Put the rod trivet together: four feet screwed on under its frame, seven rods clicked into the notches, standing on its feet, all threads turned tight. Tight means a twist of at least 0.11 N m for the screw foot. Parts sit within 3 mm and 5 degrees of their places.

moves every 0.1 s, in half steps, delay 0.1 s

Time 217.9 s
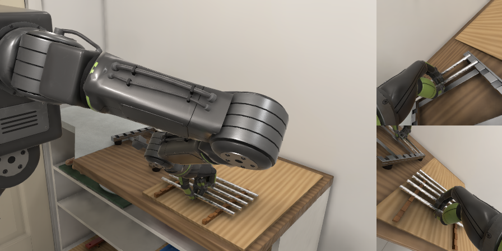C521 R508622448511598513564482575005t515537623i524557625m506557624r490541562l479540556e521543364 L490619534507600507423510437004t515462623i523442624m506442624r490460560l479460555e394550528

R498470500l500500498e501482494 L498490502t502488495i499505498m500505498r500499498l500499498
R498468498r500501497l500501498 L498488502t501489496r500499498l500499498
R496472499i497490496l500501498 L498488500m500505498
R496484499 L496492499t501490497r500499499l500499499
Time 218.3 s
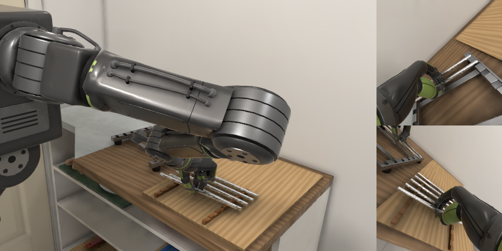C521 R508618448511598514564482575004t514538623i525556625m507557624r490540559l479540554e521541363 L490618534507600507423510437005t515462623i523442624m506442625r490460558l478459552e394549528

Rt503519493r499501498l500501498 Lr500498499
hold
hold
hold
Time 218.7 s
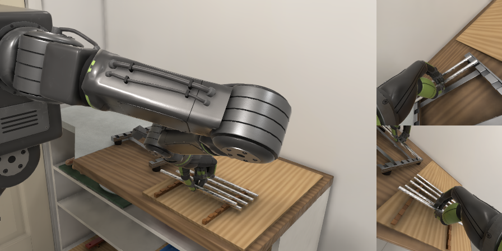C521 R508616448511598513564482575004t514538623i523556625m507557624r490542556l478542551e521540362 L490617534507600507423510437005t515462624i523442624m506442625r490458556l478458551e394549528

Lt501490497i500505499
Lt501491497m500504498
L496496501i499504499
Lt500493498
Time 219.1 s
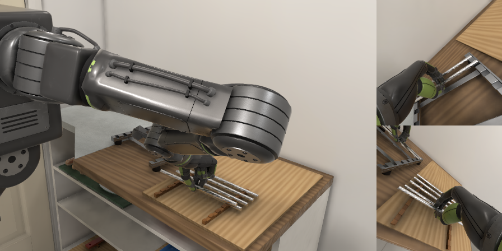C521 R508616448511598513564482575004t514538623i523556625m507557624r490542556l478542551e521540362 L490617534507600507423510437005t516462624i524442625m507442625r490457556l478458551e394549528

Lt500494498i499503499m499503499
L496498499t500495498
Li500502499
L496504501t500495499r500500501
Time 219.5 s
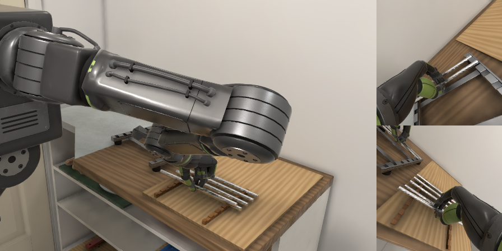C521 R508616448511598513564482575004t514538623i523556625m507557624r490542556l478542551e521540362 L490617534507600507423510437006t516462624i523442625m506442625r490457556l478458551e394549528

L496508501t500494498i500503499
L496508499t500492498i499504499m500504498
Lr500499499
Lt500493498
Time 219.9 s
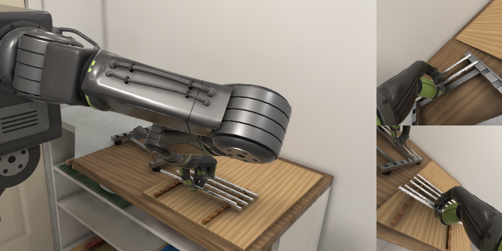C521 R508616448511598513564482575004t514538623i523556625m507557624r490542556l478542551e521540362 L490619534507600507423510437005t516462624i523442625m506442625r490458557l478458551e394550528

hold
Ri498491497r500501499 Lt500495498i500503499m500503499
Lt500498500i500501500m500501500
Lt500501500i500499500m500499500
Lt500502500i500498500m500498500
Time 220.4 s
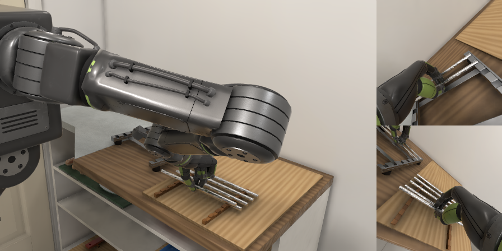C521 R508616448511598513564482575004t515538623i523557625m507557624r490543556l478542551e521540362 L490619534507600507423510437006t516463624i523442625m506441625r490457556l478458551e394550528

Rt502517493 L496498501
L498498500
L498500500
Li500501500m500499500
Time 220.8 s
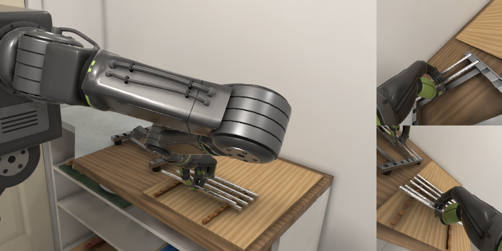C521 R508616448511598513564482575004t515538623i523557625m507557624r490543556l478542551e521540362 L490619534507600507423510437010t516464624i523440625m506440625r490457556l478458551e394550528

R498496500
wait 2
Lt499498500i500504500m500503501r500503510l501503509
hold
Li500501500m500504500
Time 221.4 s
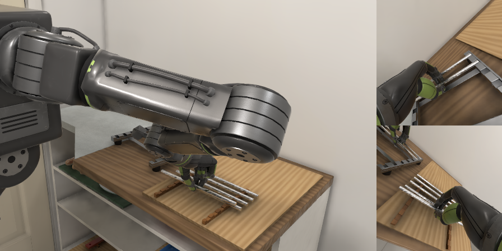C521 R508616448511598513564482575004t515538623i523557625m507557624r490543556l478542551e521540362 L490619534507599507423510437009t515464624i523441625m506440625r490458558l478459553e394550528

Lt501493498i499502499m500502499r500500501l500500501
Lt502484494i499506497m500505496r500500497l500500498
Lt503480492i499509496m499507495l501500497
Li499509496m499508496r500500497
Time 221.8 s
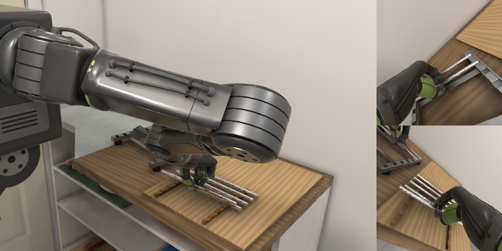C521 R508616448511598513564482575004t515538623i523557625m507557624r490543556l478542551e521540362 L490619534507600507423510437006t515463624i523442625m506442625r490460564l479461559e394550528

Lt502481492r500500497l501499497
L498490502i498510496
L498482502m500509496r500500497l500500498
L498474500r500500497l500500498
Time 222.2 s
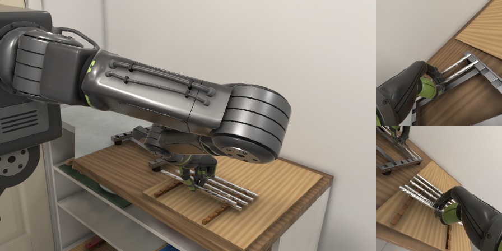C521 R508616448511598513564482575004t515538623i523557625m507557624r490543556l478542551e521540362 L490619534507600507423510437004t515461623i524442625m506442624r490460561l479460555e394550528

L496474499
L496482499r499499498l500499498e503486503
L498492500
hold
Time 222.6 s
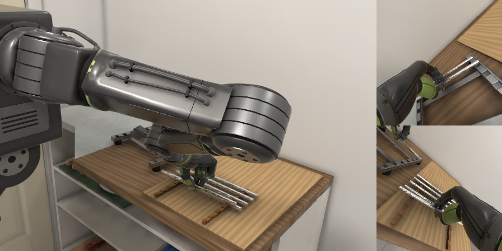C521 R508616448511598513564482575004t515538623i523557625m507557624r490543556l478542551e521540362 L490615534507600507423510437004t515461623i524442625m506442624r490460558l479460553e393547529

Lr500499499l500499499
hold
hold
L496506499500502500500r500498499l500499499
L496514499
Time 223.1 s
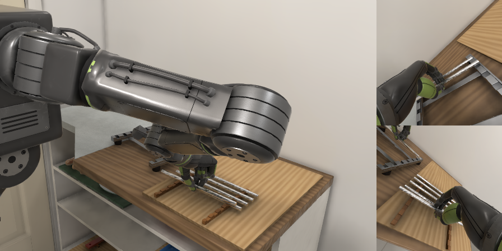C521 R508616448511598513564482575004t515538623i523557625m507557624r490543556l478542551e521540362 L490615534507600507423510437004t515461623i524442625m506442624r490458556l478459551e394547529

L496514501
L496510501
L498506500
L499504496
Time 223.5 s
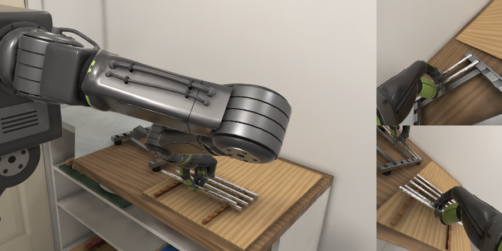C521 R508616448511598513564482575004t515538623i523557625m507557624r490543556l478542551e521540362 L490618534507600507422510438004t515461623i524442625m506442624r490457556l478458551e394549529

L498502498
hold
Rt501517494i499491497 L496498501
hold
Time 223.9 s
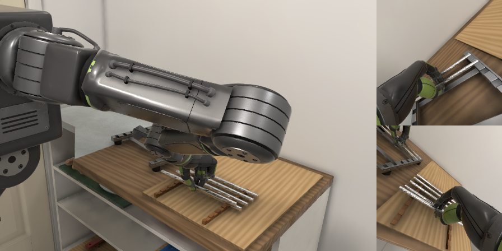C521 R508616448511598513564482575004t515538623i523557625m507557624r490543556l478542551e521540362 L490619534507600507422510438004t515461623i524442625m506442624r490457556l478458551e394550528

hold
Rt501516494i499493497
Rt501515494i499494497m499492496 Lt502486495i498508498m499507497
Ri499494498 Lt501495498i499503499m500502499
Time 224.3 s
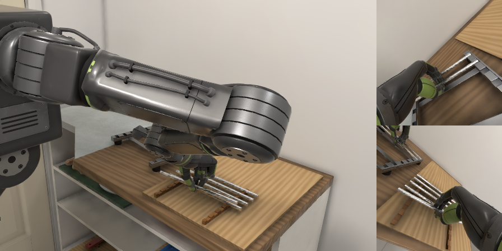C521 R508616448511598513564482575004t514537624i524556625m507557624r490543556l478542551e521540362 L490619534507600507422510438004t516462623i524442625m506442624r490457556l478458551e394550528

Lt500501500i500499500m500499500
Rt502517493i498493497m499491496 Lt500502500i500498500m500498500
Lt500501500
Rt502518493i498491497m499490496 L498490500
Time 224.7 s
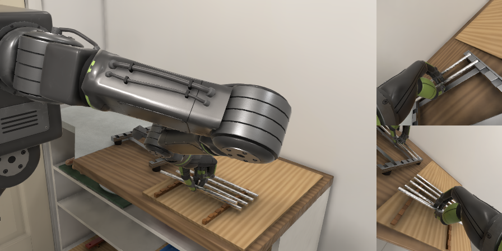C521 R508616448511598513564482575004t514538623i524557625m506557624r490543556l478542551e521540362 L490619534507600507422510438008t516464624i524440625m506441625r490457556l478458551e394550528

Rt502519493m499489495 L498482500
Ri498490497 L498478500i500502500m500501500
L495480497502500498500t500502500i500501500m501500500r500501502l500501501
Rt502518493i498492497m500491496 L486488489510500490500i500499500m500499500r500502506l501502505
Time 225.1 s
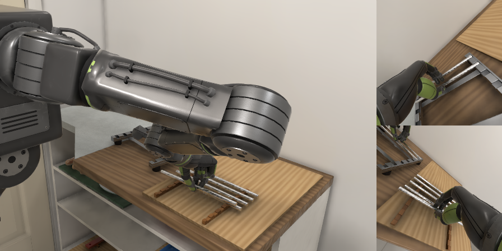C521 R508616448511598513564482575004t514537624i524556625m505557625r490543556l478542551e521540362 L490616534507599507422510438008t516464624i524441625m506441625r490457556l478458551e393548529

Rt502517494i498493497m500492496 L479498481514500481500t500503501r500501504l500502504
Rt502515494 L483512484509500486500m500499501r500503504l501502505e485520501
Rt502515495i499494498m500493497 L493524494r500502504l501501504
L498530500l501500504
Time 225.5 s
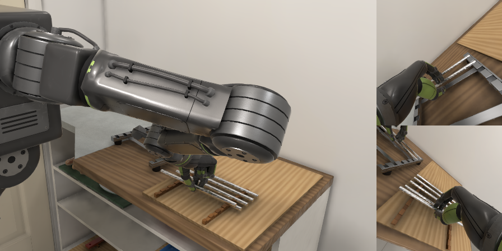C521 R508615448511598513564482575005t514537624i524556625m505557625r490543556l478542551e521540362 L488617531516598514424522439013t515467624i524440625m506440625r490460562l478461556e389551530

Ri499493498 L497536497m500498501l500500502
Rm500492496 L495536497m500497503r500500502
Rt501514495 Lm500496505
Rt501513496i499494498m500493497 L491534494m500495506r500499501
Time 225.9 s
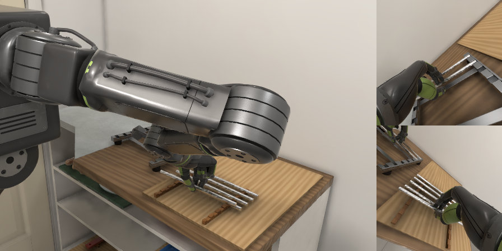C521 R508615448511598514564482575005t514537624i524556626m506557625r490543556l478542551e521540362 L489618532518597516424524439011t515467625i523440625m506443621r490461565l478461559e390553529

Rt501512496i499495498 Lm500494507
Rt501511496m500494497 L491532496i501498501m501493507
Ri499496498 L491516496m501492507
Rt501510496 L491502496495500503500m501491508
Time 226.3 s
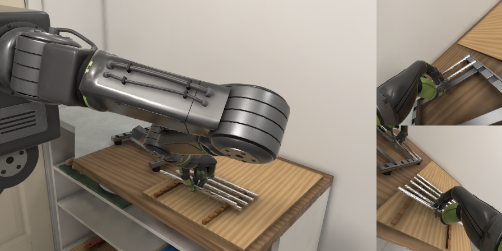C521 R508615448511598514564482575005t514537624i524556625m506557625r490543556l478542551e521540362 L489617532518597516424524439011t515467625i524440625m506443622r490460566l478461559e390553529

Rt501511496m499494497 L494490499m501491507
Rt502514495i499494498m499493496 L496482499i500501500
Rt502517494i498493498m499491496 L498480502m501492503e501484504
Rt502519493i498492497 L498484500498500502500m500503497
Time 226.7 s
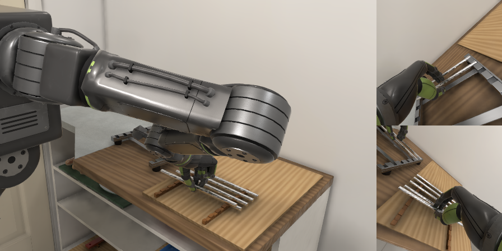C521 R508616449511598513564483575005t514537624i524556625m506557624r490543556l478542551e521540362 L488615532516598515424522439016t515467625i524439626m507433630r490460566l478461559e389551530

L506492509492500510500m499506496
L515498517484500519500m499505496
Rt502517493 L514512513
Rt502517494 L503526505495500503500
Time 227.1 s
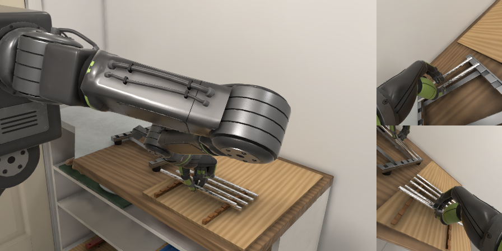C521 R508615448511598514564482575004t514537624i524556625m506557625r490543556l478542551e521540362 L490614534508599508423511437013t515467625i524439626m506439626r490460566l478461559e392547530

Rt502516494 L496528499
L496514499
Ri499493498
L496500499
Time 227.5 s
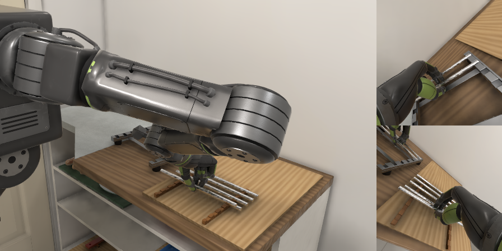C521 R508615448511598513564482575004t514537624i524556625m506557625r490543556l478542551e521540362 L490619534507599507423510437013t515467625i524439626m506439625r490460566l478461559e394550528

hold
Rt502515495m500492496
Rt502514495i498494497 Lt500499500i499501500m500501500
Rt501513496i498494498m499493497 Lt500494498i499504499m500503499
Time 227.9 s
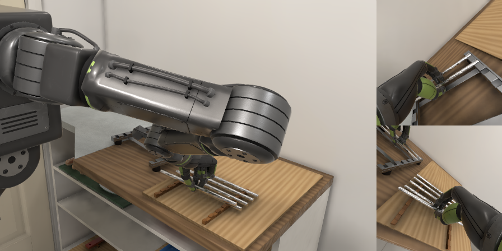C521 R508616448511598513564482575005t514537624i525556626m506557625r490543556l478542551e521540362 L490619534507599507423510437013t515467625i524439626m506439625r490460566l478461559e394550528

Ri498495498 Lt501486495i499508497m500506497r500500497l501499498
Lt502479492i498511496m500509496
Ri499494498 Li498511496m499509496r500500497l501500497
Lr500500497l500500498
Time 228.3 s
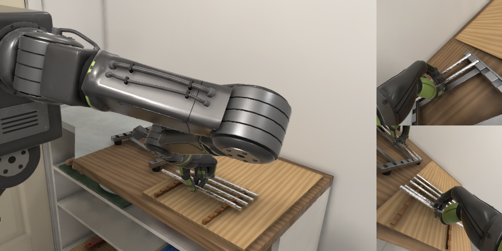C521 R508616448511598513564482575005t514537624i524557625m505557625r490543556l478542551e521540362 L490619534507599507423510437005t516461623i523442625m506442624r490460563l479460557e394550528

Ll500500498
Lt502484494r500500497l500500498
Rt501512496i499495498m500494497 Lt502485494i498509497m500507497l500499498
L498494500t501486495r500499497l500499498
Rt501511496 L498492500t501487495i499508497m500506498l500499498
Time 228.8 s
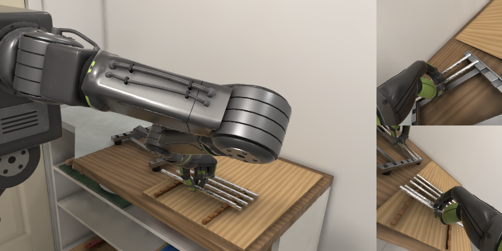C521 R508616448511598513564482575005t514537624i524557625m505557625r490543556l478542551e521540362 L490619534507599507423510437004t515461623i523442625m505442624r490460559l479460554e394550528

L498488500t501488496m500505498l500499498
L498486500t501489496i499507497r499499498
Rt501514495i499494498 L498486500t501490497i499507498l500499499
Rt501515495m500493496 Lt501492498i499505499m500503499r499499499
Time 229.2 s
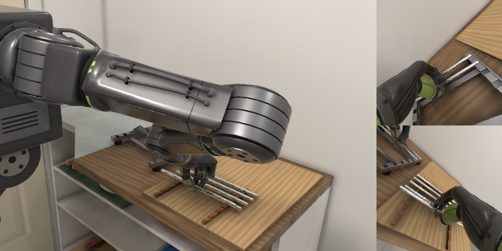C521 R508616448511598513564482575005t514537624i524556625m506557625r490543556l478542551e521540362 L490618534507600507423510437003t515461623i523443624m506443624r490459557l478459552e394549529

Rm500492496 Lt500502501i500499501m500498501r500499500
Lr500500502l501501501
Ri498493498 Lt500501501m500500501l501501502
Lt500501501m500500501
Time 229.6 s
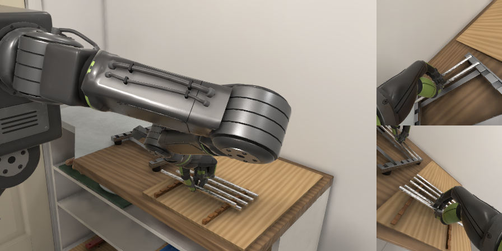C521 R508616448511598513564482575005t514537624i524556625m506557625r490543556l478542551e521540362 L490617534507599507423510437000t515457622i523445624m506444624r490458557l478458551e394549529

L494486501t500502501r500500501e503486503
L493464503t500506501i500497500m500498500r500500502l500500502
R495486505t501513496i499494498m500493497 L476452517500502500500t500509502i501495501m501496501r500500504l501502503
R493468513500502500500 L443462539500504500500t500508502i501495501m501495501r500501503l500501503
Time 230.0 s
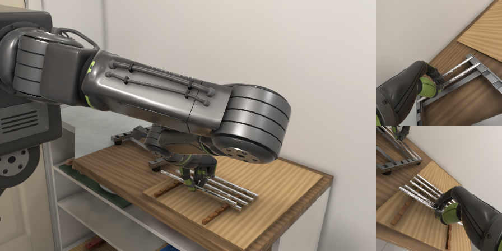C521 R508615448511598513564482575005t514537624i524556626m506557625r490543556l478542551e521540362 L490614534507599507423510437000t515459623i523445624m506444624r490458559l479459554e393546530

R486464538498504500500t501512496i499495498m500494497 L420474559500506500500t500505501r500500502
R474478572498504502500m499494497 L413484563500506498500r500500502l500500502e415476525
R467492597498504502500t501511496i499496498 L413488563500506498500t500501500i500499500r500500502
R468498604498506502500e510512635 L413490563500506500500r500500502l500500502
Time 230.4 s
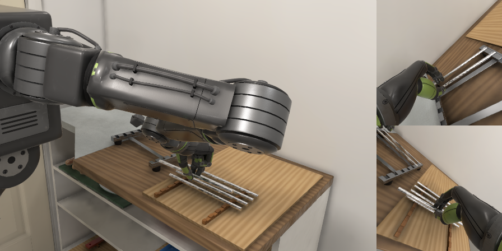C521 R506611454511599513565483574005t514537624i524556626m507557625r490543556l478542551e523540372 L478608543508599507421510440012t515466625i524440625m507439625r490459562l478460556e377541535

R466498601497506503500e499508629 L413488561500508500500r500500502
R467494599497506503500t502513495i499494498e489508618 L413486561500508500500l500500501
R467496599498506502500t502516494i499493497m500492496e477514616 L411488561500506500500r500501501
R467496599498506502500e470510610 L413486561500506498500r500501501
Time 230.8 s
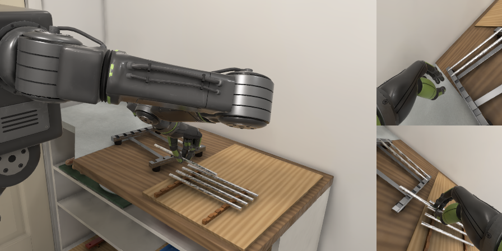C521 R498611479509599510569487571005t514537624i524557625m506557625r490543556l478542551e523543399 L457606559508599507417511445013t515467625i524439625m507439625r490459565l478460559e359536537

R466496601498506502500t502517494i498492498m500491496e463508605 L423490555500506498500l501501501
R468494602500506502500t502518493m499491495e457508597 L439490544500504500500
R468498600500506502500i498492497m499490495e452508590 L460494526
R471498598500506502500t502517494i498492497m499491496e445508586 L483494511
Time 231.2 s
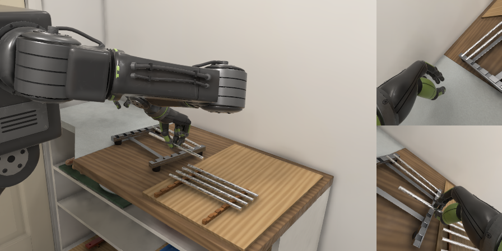C521 R491610502508599507573490568004t514537624i524556626m507557625r490543556l478542551e516545422 L440604572509599507415511448013t515467625i524439625m507439625r490460566l479461560e345533536

R471496596497504503500t502516494i498493497m499492496e439506583
R469496596497504503500e435506576
R476508575500504502500t502515495e440512561
R487526542e458518536
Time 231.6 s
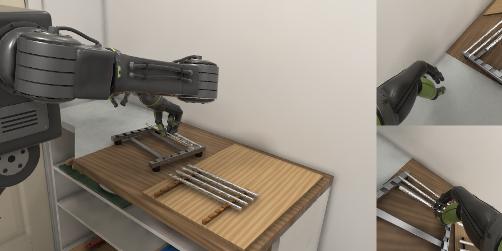C521 R485611521506600504575493566005t514537624i524556625m506557625r490543556l478542551e503547440 L438604574509599507415511448013t515467625i524439625m507439625r490460566l479461560e344532535

R497530514
R502516498
hold
hold
